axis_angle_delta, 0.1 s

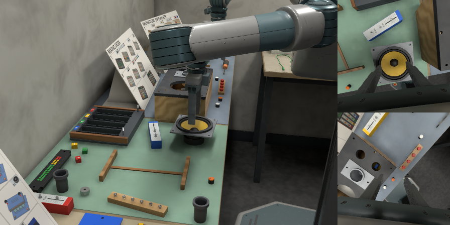R 465 -250 964, 0 0 -100, -76 -65 0, 67. L 425 195 881, 0 0 -100, 10 -100 0, 78. Base. Camera 97 1354 1451, 31 -85 -42, -94 -35 1

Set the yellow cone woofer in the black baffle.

right rotation: -0.41 0.88 0.22 0.1
left position: -0.1 -0.1 -0.3; rotation: 0.04 0.10 -0.99 0.3
base: 0.0 0.0 0.0
